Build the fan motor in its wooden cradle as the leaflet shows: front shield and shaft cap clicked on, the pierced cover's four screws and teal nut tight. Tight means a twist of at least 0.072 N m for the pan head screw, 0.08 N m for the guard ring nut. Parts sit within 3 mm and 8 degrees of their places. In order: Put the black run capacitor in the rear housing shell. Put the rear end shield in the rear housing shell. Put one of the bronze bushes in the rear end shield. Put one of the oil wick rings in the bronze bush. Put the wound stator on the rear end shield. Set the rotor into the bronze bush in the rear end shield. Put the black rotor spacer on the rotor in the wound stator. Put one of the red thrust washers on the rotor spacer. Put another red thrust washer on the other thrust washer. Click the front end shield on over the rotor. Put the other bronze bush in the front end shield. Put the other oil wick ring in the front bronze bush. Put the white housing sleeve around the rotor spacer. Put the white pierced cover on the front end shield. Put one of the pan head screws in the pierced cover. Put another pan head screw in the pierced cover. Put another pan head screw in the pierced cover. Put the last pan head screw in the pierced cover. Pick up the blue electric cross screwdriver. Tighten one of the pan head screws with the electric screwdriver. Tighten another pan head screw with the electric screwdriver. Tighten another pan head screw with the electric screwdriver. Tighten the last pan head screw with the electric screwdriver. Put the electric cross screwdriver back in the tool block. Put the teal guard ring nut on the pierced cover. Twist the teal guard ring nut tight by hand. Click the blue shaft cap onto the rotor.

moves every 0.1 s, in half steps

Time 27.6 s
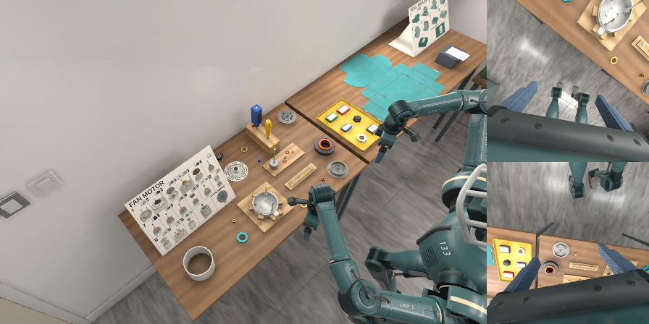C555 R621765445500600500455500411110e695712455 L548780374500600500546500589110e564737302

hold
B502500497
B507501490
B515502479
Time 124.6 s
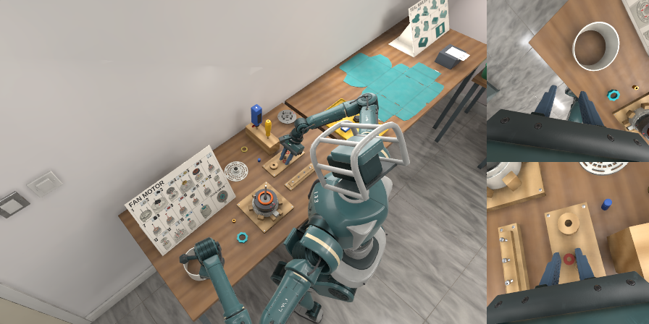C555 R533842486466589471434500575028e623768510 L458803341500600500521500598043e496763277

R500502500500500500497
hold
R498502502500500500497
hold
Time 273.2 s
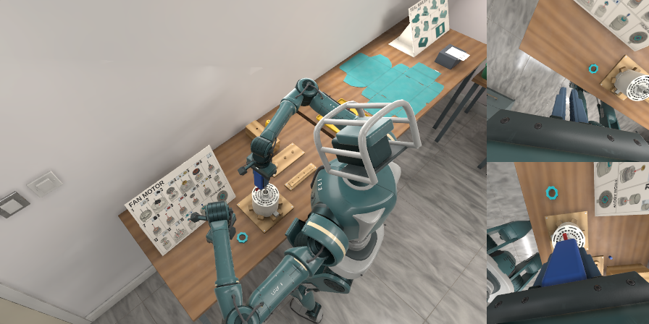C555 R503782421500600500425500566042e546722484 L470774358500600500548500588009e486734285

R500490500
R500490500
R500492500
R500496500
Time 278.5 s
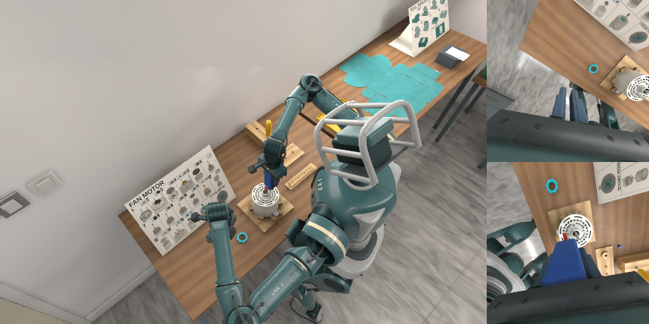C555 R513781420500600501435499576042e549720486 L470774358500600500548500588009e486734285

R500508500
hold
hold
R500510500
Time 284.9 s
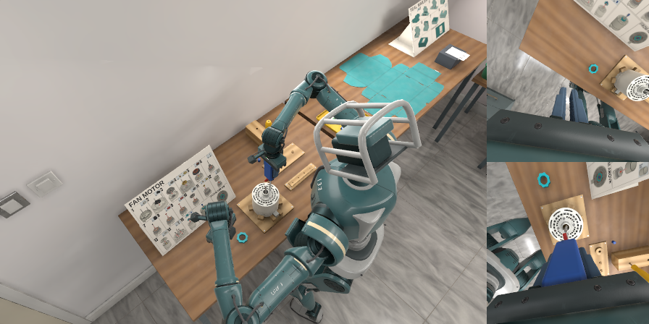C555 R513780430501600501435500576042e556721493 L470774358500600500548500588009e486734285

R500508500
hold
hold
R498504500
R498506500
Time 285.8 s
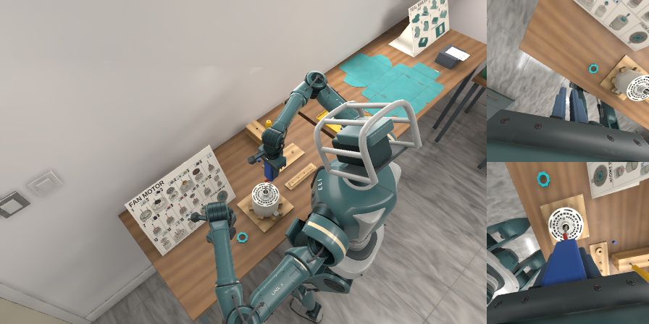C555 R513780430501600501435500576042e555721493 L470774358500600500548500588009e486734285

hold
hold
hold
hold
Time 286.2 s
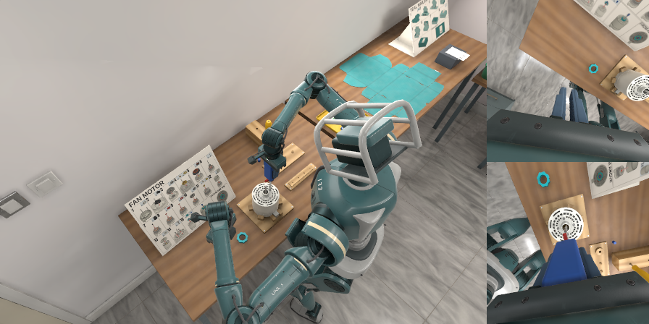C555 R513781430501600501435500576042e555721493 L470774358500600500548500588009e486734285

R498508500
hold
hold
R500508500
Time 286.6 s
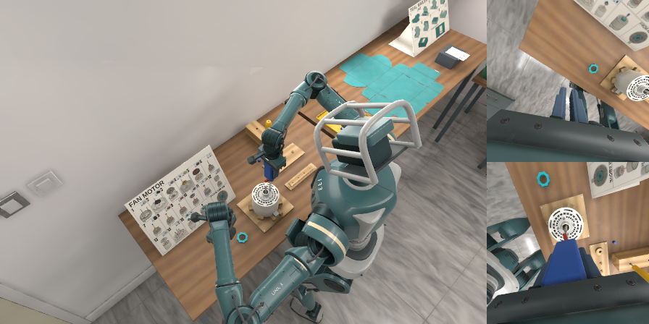C555 R513781430501600501435500576042e555722493 L470774358500600500548500588009e486734285

hold
hold
hold
hold
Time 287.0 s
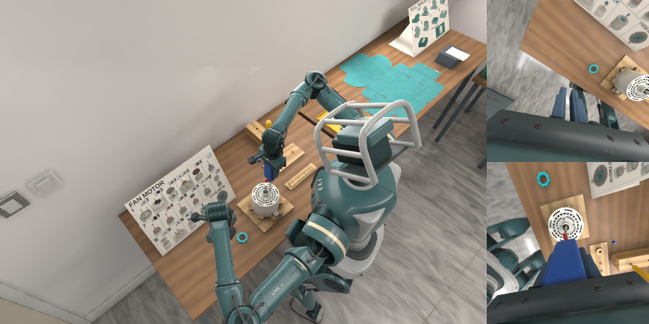C555 R513781430501600501435500576042e555722493 L470774358500600500548500588009e486734285

R498508500
hold
R500508500
hold
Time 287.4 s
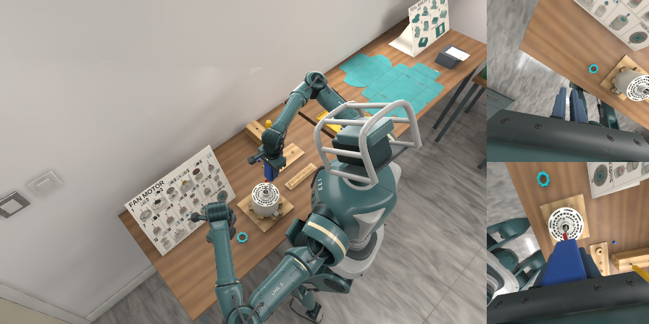C555 R513781430501600501435500576042e555722493 L470774358500600500548500588009e486734285

hold
hold
R498508500
hold
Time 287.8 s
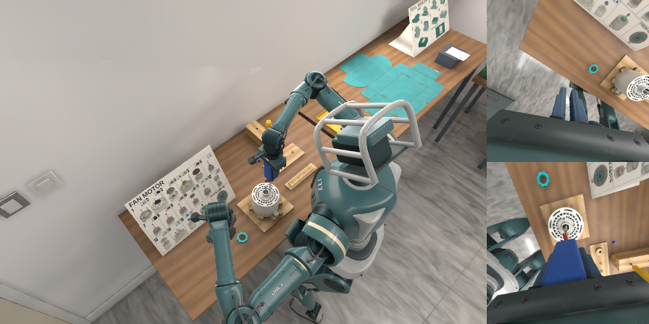C555 R513781430501600501435500576042e555722493 L470774358500600500548500588009e486734285

hold
R500508500
hold
R500510500
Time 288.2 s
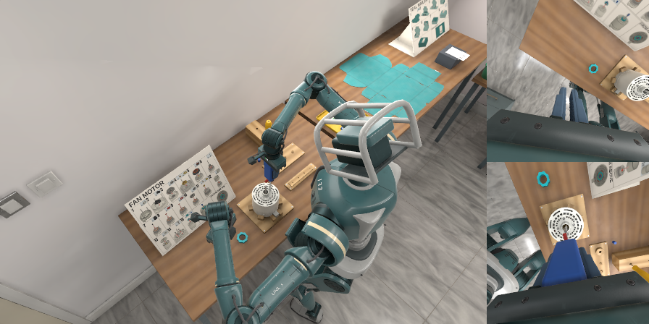C555 R513781430501600501435500576042e555722493 L470774358500600500548500588009e486734285

hold
R498508500
hold
hold
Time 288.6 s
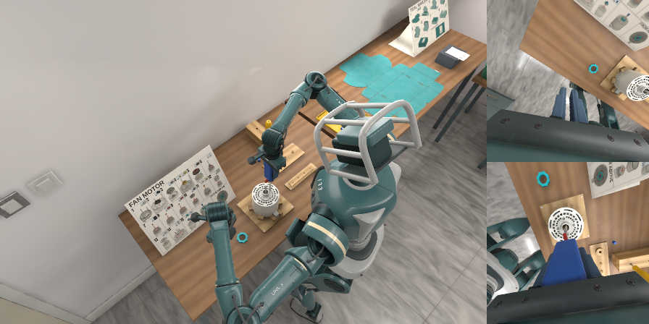C555 R513781430501600501435500576042e555722493 L470774358500600500548500588009e486734285

R500508500
hold
hold
hold
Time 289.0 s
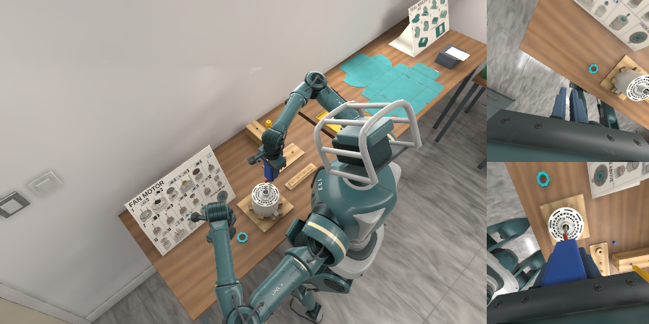C555 R513781430501600501435500576042e555722493 L470774358500600500548500588009e486734285

hold
R500510500
hold
R500508500
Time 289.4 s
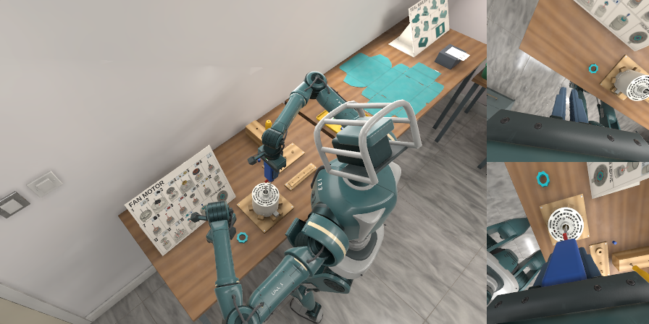C555 R513781430501600501435500576042e555722493 L470774358500600500548500588009e486734285

hold
hold
R498508500
hold
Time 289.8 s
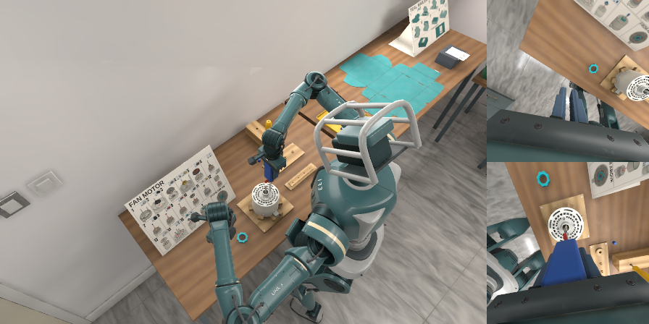C555 R513782430501600501435500576042e555722493 L470774358500600500548500588009e486734285

hold
R500510500
hold
hold
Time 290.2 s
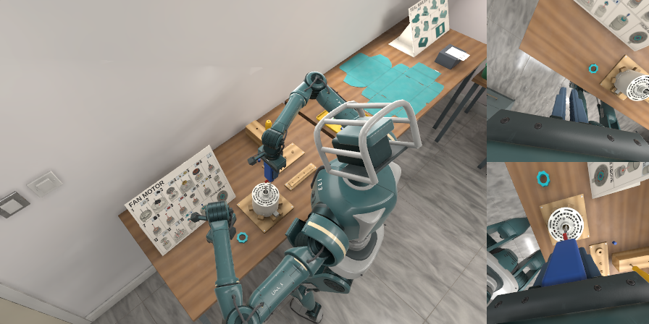C555 R513782430501600501434500575042e555722493 L470774358500600500548500588009e486734285

hold
R498508500
hold
hold
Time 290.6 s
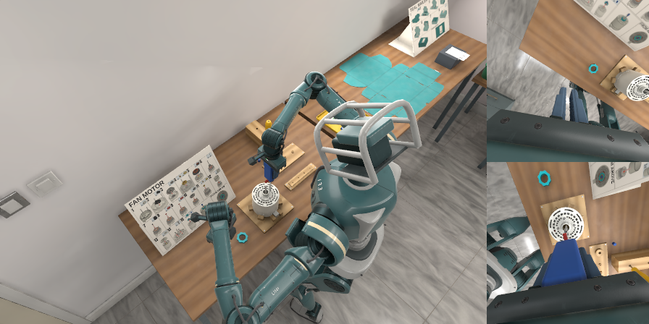C555 R513782430501600500433500574042e555722493 L470774358500600500548500588009e486734285

R500508500
hold
hold
R498504500500488502500
R498500500500476500500
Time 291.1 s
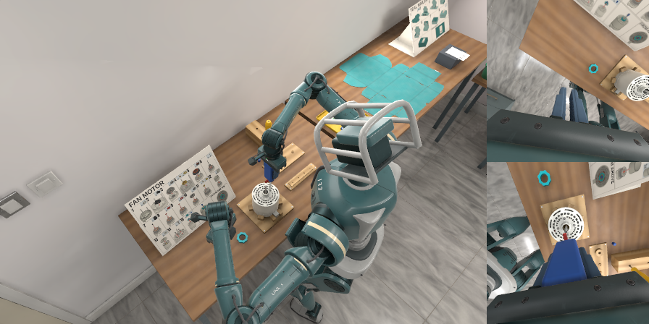C555 R513782430501600501431500573042e555722493 L470774358500600500548500588009e486734285

R498496500500480500500
R500492500
R500490500500498502500
R500490500
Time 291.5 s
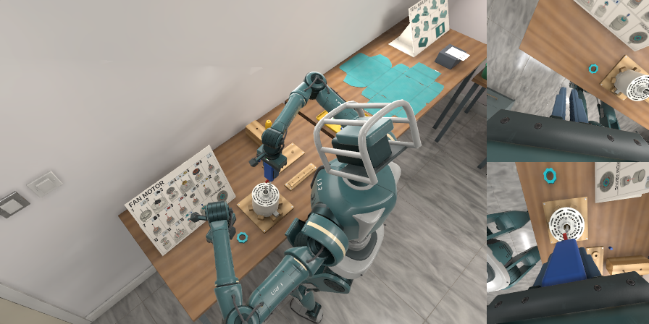C555 R513781430501600501425500566042e555722493 L470774358500600500548500588009e485734285

R500492500
hold
hold
hold
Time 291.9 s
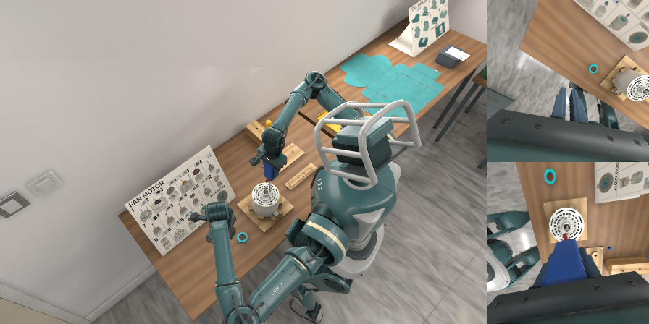C555 R513780430500600501425500566042e555722493 L470774358500600500548500588009e486734285

R500480500
R500460506
R496450534
R492456569498502500500
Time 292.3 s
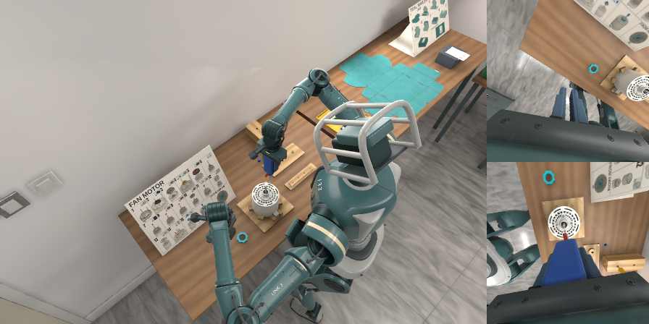C555 R513772435500600501425500566042e558719494 L470774358500600500548500588009e486734285

R488472601498504500500
R487488619500504500500
R485502625500504500500
R485506625500506500500e552516531
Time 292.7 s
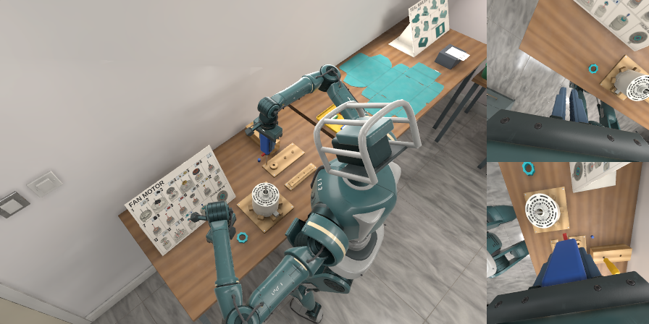C555 R510771460501600499427501569042e570722502 L470774358500600500548500588009e486734285

R485510627502506500500e548514525
R485512625502506502500e539514520
R483514625500506502500e531518516
R483516625500506500500e521516511
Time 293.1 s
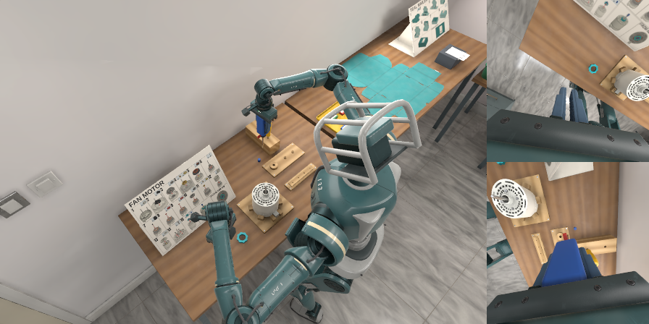C555 R506774486500600499430501572042e578726507 L470774358500600500548500588009e486734285

R485520625502506500500e512516507
R485520623e502516504
R483524625502504502500e494516500
R483528621502506502500e482512495
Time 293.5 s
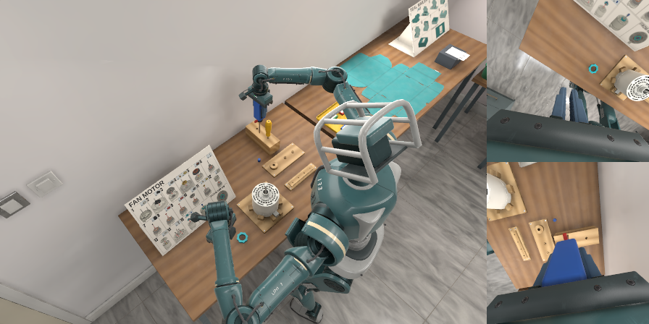C555 R504778510500600499432501574042e579729508 L470774358500600500548500588009e486734285

R484534613
R486538599502504500500
R490542565
R494540528
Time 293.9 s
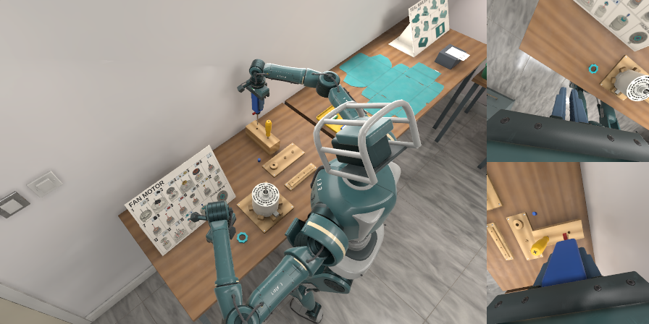C555 R502786530501600499435501576042e573733506 L470774358500600500548500588009e485735285

R494522504
R498506498500500502500
R498496498
hold
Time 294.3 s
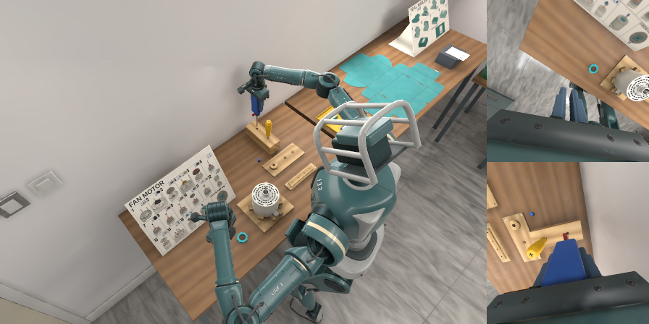C555 R501790531500600500435500576042e573735506 L470774358500600500548500588009e485734285

hold
hold
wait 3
R500506500
R500512500
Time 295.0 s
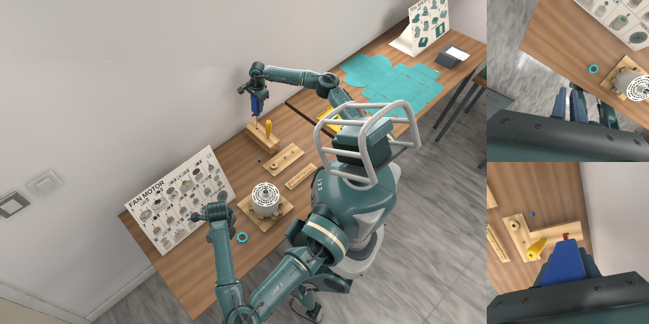C555 R501791531500600500435500576042e573735506 L470774358500600500548500588009e485734285

R500516500
R500516500
R500516500
R500516500
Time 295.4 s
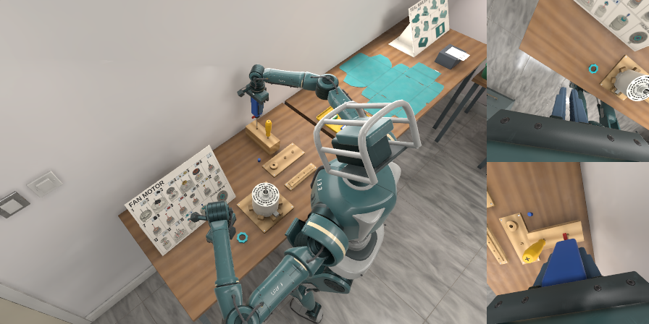C555 R501794531500600500435500576042e573737506 L470774358500600500548500588009e485734285

R500524500
R502534500
R500542500
R500546500
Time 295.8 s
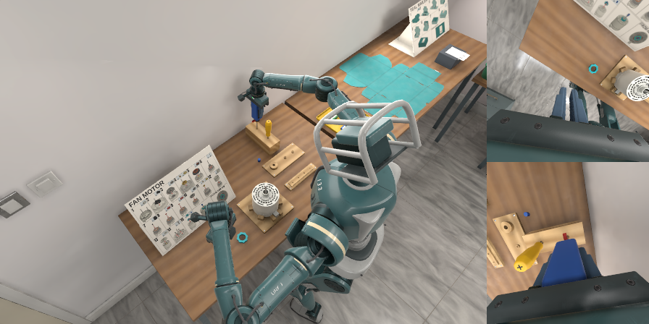C555 R501802531500600499435501576042e572740506 L470774358500600500548500588009e485734285

R500544498
R500538500
R500524500
R500512500
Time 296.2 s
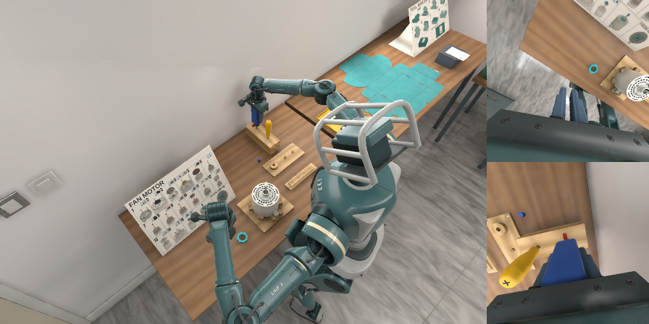C555 R501810531500600500435500576042e572744506 L470774358500600500548500588009e485735285

R500502500
hold
hold
R500498500502500500516
hold
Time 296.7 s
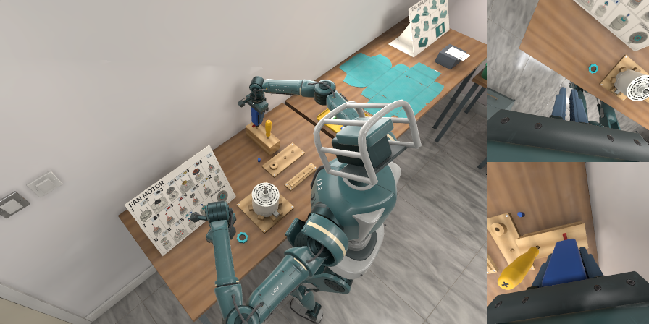C555 R501810531500600500435500576050e572744506 L470774358500600500548500588009e485734285

R502500500500500500500
hold
hold
hold
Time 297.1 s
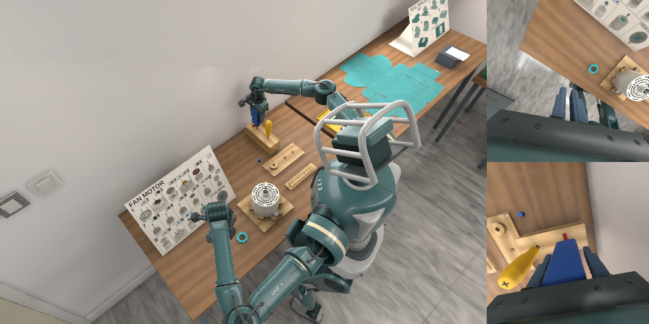C555 R501810531500600500435500576058e572744506 L470774358500600500548500588009e485734285

R500474500 L505520510500498500540
R500444500 L509542524500494500540
R500414500 L516566541500488502540e478490527
R500404498 L521584555500484502540
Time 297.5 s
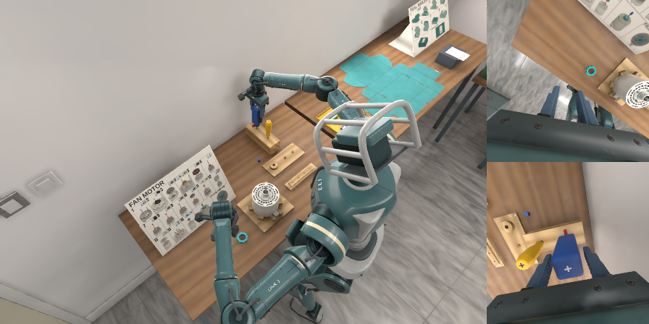C555 R501797531500600500435500576058e573740506 L472784364500600500543500590036e483734288

R500414498 L526594563500482500532
R500442500 L526596563500480500500
R498470500 L526596565500478500500
L524600563502478502500e453510583
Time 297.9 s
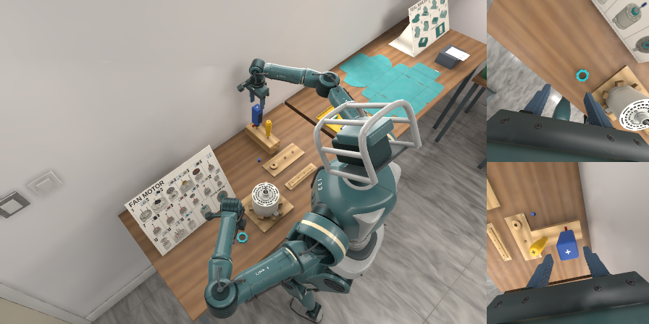C555 R501786530500600500435500576058e573734506 L478804377500600499529501596064e473734302

R500500500 L523604559502478502500e458524580
L521604551502480502500e464534578
L516602541502482500500
L510592530502486500500
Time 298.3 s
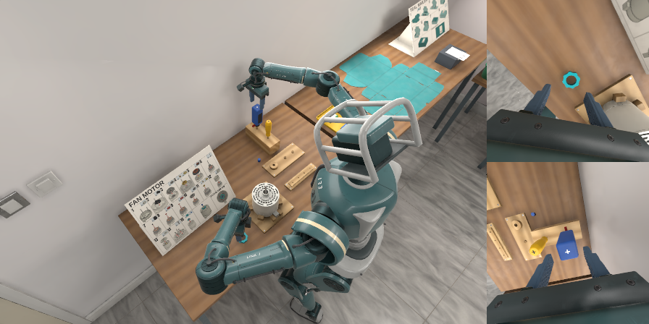C555 R501786531500600500435500576058e573732506 L482826387500600499516501599064e465740318

L505574512
L500548504
L498524500
hold
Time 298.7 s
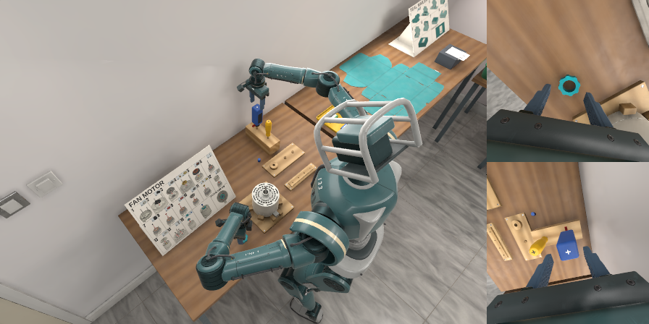C555 R501786531500600500435500576058e573733506 L483835388500600500514500599064e465746323

hold
L500500500
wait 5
L502518502500498500500
L502536504
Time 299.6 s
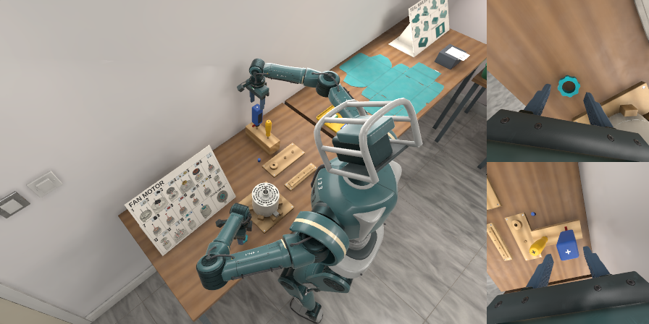C555 R501786531500600500435500576058e573733506 L483837388500600500513500599064e465747323

L502542502
L500536502
L500524500
L500514500
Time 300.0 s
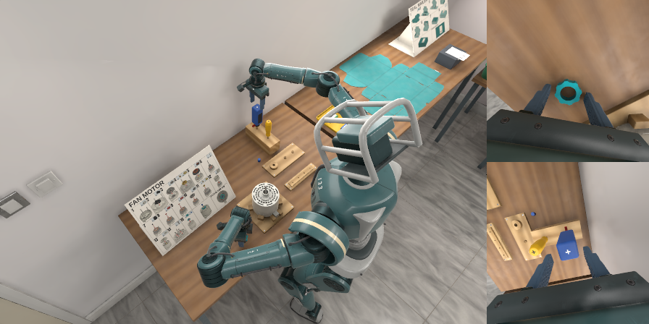C555 R501786531500600500435500576058e573733506 L483843388500600500513500599064e464751326

hold
hold
L500500500500500500460
L500500500500500500460
L500500500500500500460
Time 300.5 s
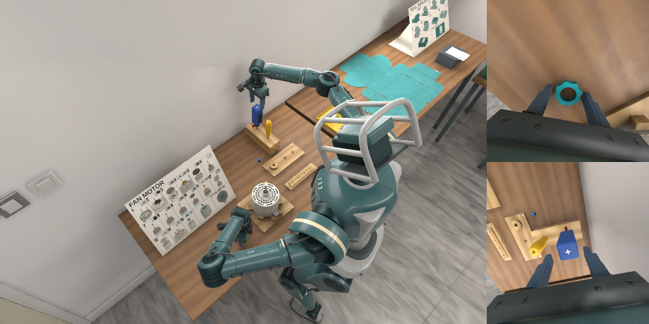C555 R501786531500600500435500576058e573733506 L483844388500600500513500599054e465751326

L500500500500500500460
L500500500500500500460
L500500500500500500490
L500500500500500500490
L500500500500500500490
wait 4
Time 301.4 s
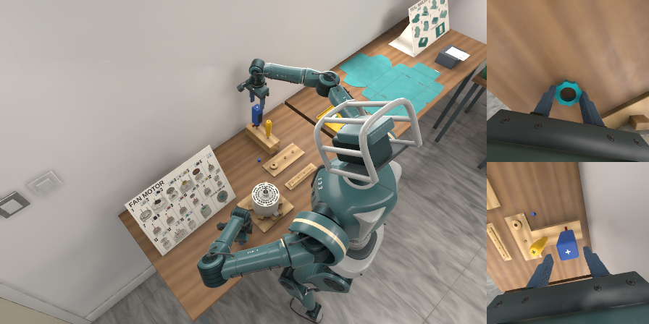C555 R501786531500600500435500576058e573733506 L483844388500600500513500599045e465751326

L500482500
L502460502500496500500
L509434514500480500500
L520420527500464500500
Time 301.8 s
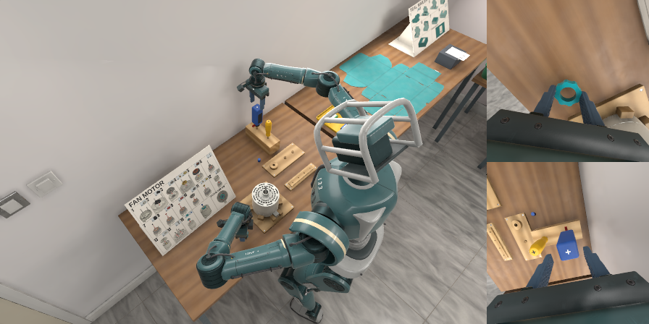C555 R501786530500600500435500576058e573733506 L484834390500600500503500600045e464748324

L528408542500448500500e491466527
L535406552500436500500e491466547
L539408558500430500500e491468557
L541414560500428498500e491470561
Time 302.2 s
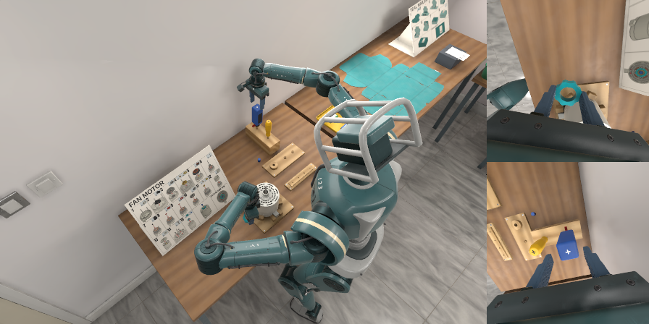C555 R501786531500600500435500576058e573733506 L490817399499600500466500594044e463741332

L500500500500500500500
hold
hold
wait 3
R500508500 L500510500
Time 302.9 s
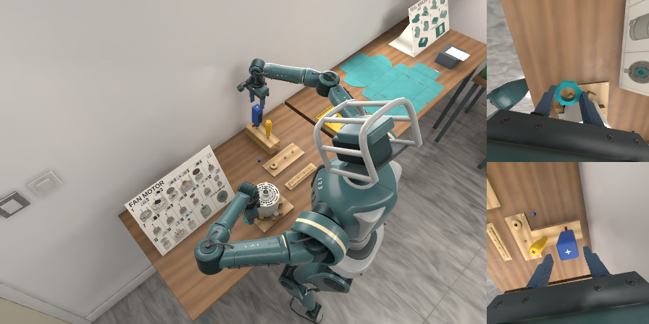C555 R501786531500600500435500576058e573733506 L491817399499600500465500594044e463741332

R500516500e500518500 L500518500e500518500
R500520500e500522500 L500520500e498524498
Le500514498
hold
